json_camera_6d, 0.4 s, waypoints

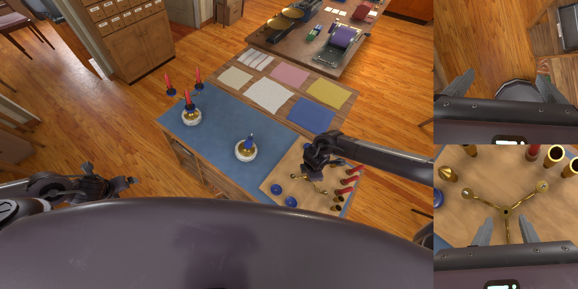R 438 138 727, 39 45 81, -1 88 -48, 46. L -377 172 610, -16 23 96, 86 -44 25, 110. Base. Camera 1540, 0 -48 -87
{"right": {"position": [0.438, 0.138, 0.727], "rotation": [0.921, -0.176, -0.348, -0.013, 0.877, -0.480], "gripper": 0.046}, "left": {"position": [-0.377, 0.172, 0.610], "rotation": [-0.481, -0.867, 0.127, 0.862, -0.441, 0.251], "gripper": 0.110}, "base": [0.000, 0.000, 0.000]}

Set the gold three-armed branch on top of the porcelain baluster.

{"right": {"position": [0.451, 0.153, 0.752], "rotation": [0.921, -0.176, -0.347, -0.013, 0.877, -0.480], "gripper": 0.046}, "left": {"position": [-0.377, 0.172, 0.610], "rotation": [-0.481, -0.867, 0.127, 0.862, -0.441, 0.251], "gripper": 0.110}, "base": [0.000, 0.000, 0.001]}
